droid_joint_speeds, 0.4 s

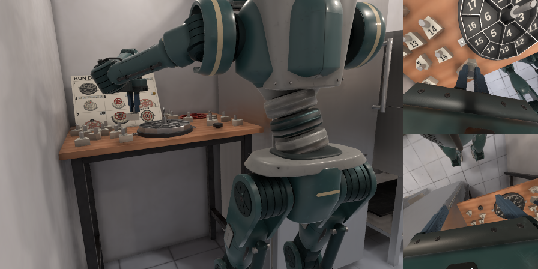R joints 132 16 -85 101 -46 97 -90, 288 2 1263, 0 0 -100, 0 100 0, 110. L joints 62 52 -47 79 -111 106 -19, 517 395 998, 0 0 -100, -59 -81 0, 15. Torso joints 440. Base. Camera -621 425 1131, 94 -26 -22, -27 -96 -4

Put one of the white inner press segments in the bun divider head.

[0.00, -0.01, 0.00, -0.01, 0.00, 0.00, 0.00, 0.00, 0.33, -0.50, -0.41, -0.27, 0.01, -0.10, -0.47, 0.92, -0.001, 0.000, 0.000, 0.000]
